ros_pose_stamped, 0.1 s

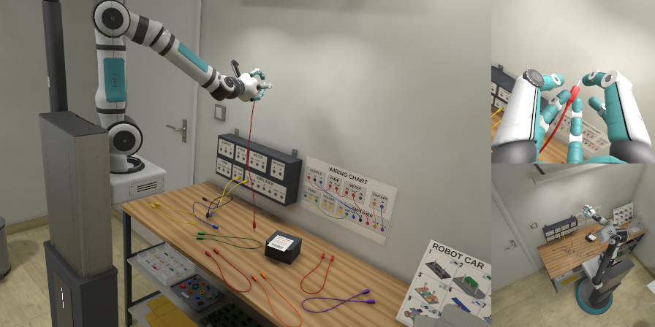R 615 -70 1442, 98 19 -7, 15 -92 -37, 40, tips 0 -36 147, 35 -11 146, 22 30 147, 1 11 145, -7 -10 145. Base. Camera -544 -1134 1688, 68 65 -34, 71 -70 9
pose: {position: {x: 0.6154, y: -0.0703, z: 1.4423}, orientation: {x: -0.730, y: 0.069, z: -0.653, w: 0.191}}
gripper: {position: 0.0401}
thumb: {thumb_x: 0.0000, thumb_y: -0.0363, thumb_z: 0.1465}
index: {index_x: 0.0352, index_y: -0.0110, index_z: 0.1464}
middle: {middle_x: 0.0215, middle_y: 0.0296, middle_z: 0.1467}
ring: {ring_x: 0.0006, ring_y: 0.0113, ring_z: 0.1450}
little: {little_x: -0.0066, little_y: -0.0103, little_z: 0.1455}
base: {forward: 0.0000, left: 0.0000, turn_left: 0.000}

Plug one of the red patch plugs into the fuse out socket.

pose: {position: {x: 0.6008, y: -0.0918, z: 1.4245}, orientation: {x: -0.733, y: 0.087, z: -0.654, w: 0.165}}
gripper: {position: 0.0253}
thumb: {thumb_x: 0.0000, thumb_y: -0.0365, thumb_z: 0.1465}
index: {index_x: 0.0353, index_y: -0.0109, index_z: 0.1464}
middle: {middle_x: 0.0215, middle_y: 0.0297, middle_z: 0.1466}
ring: {ring_x: -0.0019, ring_y: -0.0009, ring_z: 0.1405}
little: {little_x: -0.0019, little_y: 0.0014, little_z: 0.1412}
base: {forward: 0.0000, left: -0.0001, turn_left: 0.000}
